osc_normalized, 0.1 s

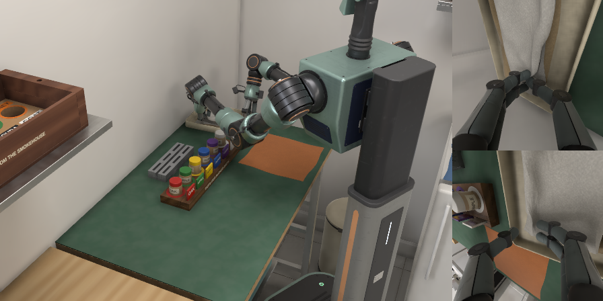R 563 -20 49, -27 43 -86, 45 -73 -51, 28, tips 0 -23 146, 12 22 147, -12 22 147. L 710 73 49, 41 -45 -80, -37 72 -59, 0, tips 0 5 146, 12 -3 148, -12 -4 147. Base. Camera -867 1187 1106, 67 -52 -54, -60 -80 2

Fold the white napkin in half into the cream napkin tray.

[0.008, -0.012, -0.001, 0.000, 0.000, 0.000, 0.55, 0.000, 0.000, 0.000, 0.000, 0.000, 0.000, 0.000, 0.000, 0.000, 0.007, -0.009, -0.001, 0.000, 0.000, 0.000, 1.00, 0.000, 0.000, 0.000, 0.000, 0.000, 0.000, 0.000, 0.000, 0.000, -0.005, 0.006, 0.000]
